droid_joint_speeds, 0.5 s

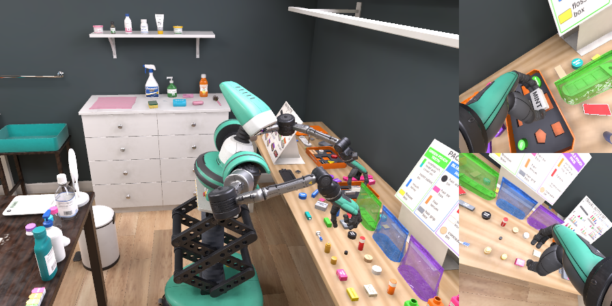R joints 90 122 -55 118 103 -68 9, 387 -504 201, -1 1 -100, 99 -14 -1, 35, tips 15 21 124, 24 72 126, 6 72 126, -10 40 66, -21 40 59. L joints 117 10 -99 69 80 -64 66, 661 -66 88, -13 -18 -98, -99 1 13, 47, tips 15 -16 124, 24 -78 126, 7 -78 125, -10 -42 56, -22 -42 51. Torso joints 129. Base. Camera -160 -1494 953, 13 90 -42, 99 -13 2

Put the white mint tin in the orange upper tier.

[0.00, 0.00, 0.00, 0.00, 0.00, 0.00, 0.00, 0.64, 0.000, 0.000, 0.000, 0.000, 0.000, 0.000, 0.000, 0.000, 0.000, 0.000, 0.000, 0.000, 0.000, 0.000, 0.000, -0.05, -0.02, -0.01, -0.02, -0.03, 0.03, 0.00, 0.66, 0.000, 0.000, 0.000, 0.000, 0.000, 0.000, 0.000, 0.000, 0.000, 0.000, 0.000, 0.000, 0.000, 0.000, 0.000, 0.000, 0.000, 0.000, 0.000]
